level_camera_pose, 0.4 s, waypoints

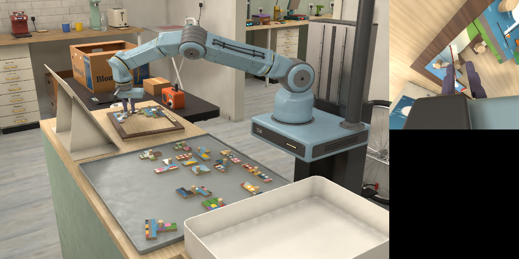R -294 513 1599, 1 100 10, 99 0 -14, 21. Base. Camera 1417, -1 36 93, 100 2 0
R427628650501600510599500486021 B500500500

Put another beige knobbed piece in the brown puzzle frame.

R430619638501600507600499492021
